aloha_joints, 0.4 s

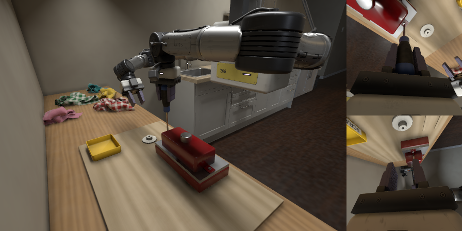R joints 70 66 -78 114 112 -59 -52, 456 -228 175, 0 67 -74, -100 0 0, 34. L joints 96 14 -90 106 96 -90 -60, 428 -31 239, 0 0 -100, 46 -89 0, 29. Torso joints 376. Base. Camera 750 484 427, -52 -76 -40, -82 57 -3
[1.671, 0.248, -1.573, 1.858, 1.668, -1.562, -1.049, 0.31, 1.227, 1.146, -1.354, 1.989, 1.955, -1.024, -0.904, 0.36, 0.376, 0.000, 0.000, 0.000]

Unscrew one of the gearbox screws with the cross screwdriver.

[1.645, 0.249, -1.546, 1.858, 1.654, -1.591, -2.034, 0.00, 1.227, 1.147, -1.355, 1.989, 1.955, -1.024, -0.905, 0.36, 0.376, 0.000, 0.000, 0.000]
